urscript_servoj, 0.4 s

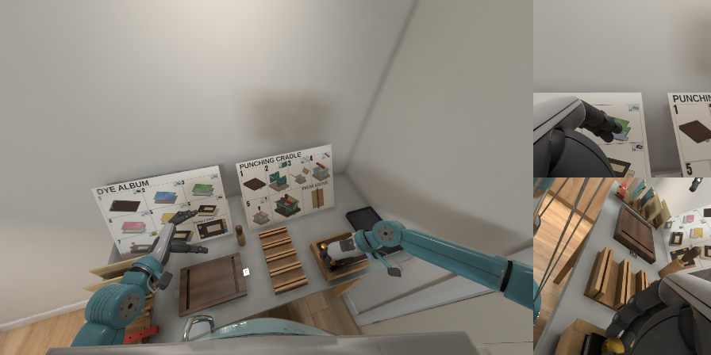R joints 27 58 -63 99 90 -44 -67, 313 -238 75, 0 -1 -100, 8 100 -1, 13, tips 16 32 124, 24 59 125, 6 60 125. L joints -31 12 2 132 28 -29 32, 360 191 230, 49 -60 -63, -87 -39 -31, 96, tips 15 12 123, 21 -106 124, 4 -106 125. Torso joints 508. Base. Camera 101 -3 717, 70 -2 -72, -3 -100 0
servoj([0.4664, 1.0188, -1.1031, 1.7246, 1.5713, -0.7672, -1.1620]) # right
rq_move(221) # right
set_thumb([0.016, 0.032, 0.124]) # right
set_index([0.024, 0.059, 0.125]) # right
set_middle([0.006, 0.060, 0.125]) # right
servoj([-0.5430, 0.2066, 0.0350, 2.3024, 0.4812, -0.5048, 0.5559]) # left
rq_move(0) # left
set_thumb([0.015, 0.012, 0.123]) # left
set_index([0.021, -0.106, 0.124]) # left
set_middle([0.004, -0.106, 0.125]) # left
set_torso([0.508])
set_base([0.000, 0.000, 0.0000])

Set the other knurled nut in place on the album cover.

servoj([0.0086, 0.9885, -0.7114, 1.9599, 0.7489, -0.6174, -0.0656]) # right
rq_move(254) # right
set_thumb([0.016, 0.042, 0.121]) # right
set_index([0.023, 0.054, 0.123]) # right
set_middle([0.006, 0.054, 0.122]) # right
servoj([-0.5428, 0.2055, 0.0372, 2.3073, 0.4803, -0.5100, 0.5575]) # left
set_torso([0.506])
